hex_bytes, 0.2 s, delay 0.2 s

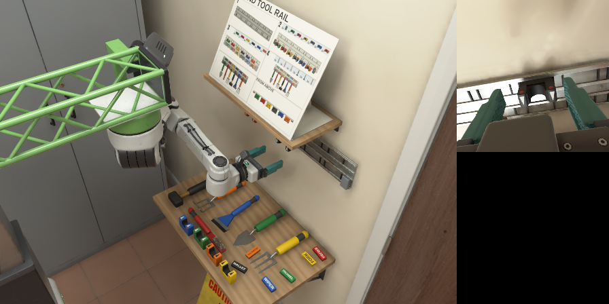R 147 1011 1078, 82 4 58, -58 0 82, 82. Base. Camera 1375, 0 68 74, 100 0 0

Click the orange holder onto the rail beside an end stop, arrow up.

97A7EE75B8049B97F4209800800800
